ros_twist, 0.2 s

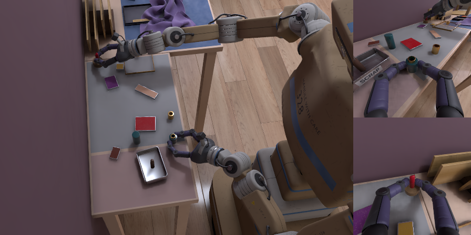R 687 -475 36, 87 -22 -45, -24 -97 0, 7, tips 0 -12 146, 0 11 146. L 456 -110 17, 69 -64 -34, -68 -73 0, 20, tips 0 18 145, 0 -19 146. Base. Camera 565 471 1103, -10 -52 -85, -99 15 3

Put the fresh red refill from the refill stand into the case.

right_twist: {linear: {x: -0.005, y: 0.008, z: 0.113}, angular: {x: 0.00, y: 0.00, z: 0.05}}
right_gripper: {position: 0.000}
right_thumb: {thumb_x: 0.000, thumb_y: 0.005, thumb_z: 0.000}
right_index: {index_x: 0.000, index_y: 0.000, index_z: 0.000}
left_twist: {linear: {x: 0.000, y: 0.000, z: 0.000}, angular: {x: 0.00, y: 0.00, z: 0.00}}
left_gripper: {position: 0.006}
left_thumb: {thumb_x: 0.000, thumb_y: 0.000, thumb_z: 0.000}
left_index: {index_x: 0.000, index_y: 0.000, index_z: 0.000}
cmd_vel: {linear: {x: 0.000, y: 0.000}, angular: {z: 0.00}}
